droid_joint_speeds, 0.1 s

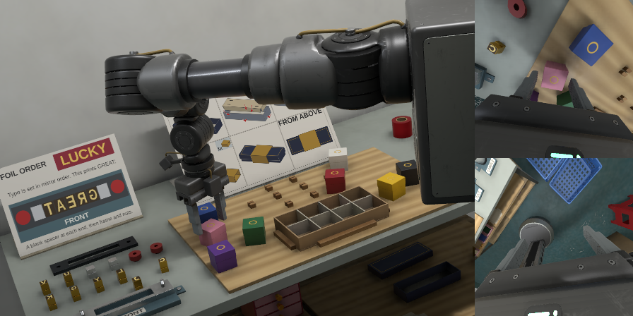R joints -31 134 41 115 -73 33 147, 445 -388 381, 0 0 -100, 0 -100 0, 110. L joints 93 84 -120 97 -64 -3 -24, 344 611 63, 0 0 -100, 81 -59 0, 62. Torso joints 780. Base. Camera -1021 213 832, 89 20 -41, 15 -98 -16

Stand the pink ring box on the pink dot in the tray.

[0.00, 0.00, 0.00, 0.00, 0.00, 0.00, 0.01, 0.00, -0.07, -0.03, -0.02, -0.05, 0.09, 0.01, -0.01, 0.44, 0.000, 0.000, 0.000, 0.00]
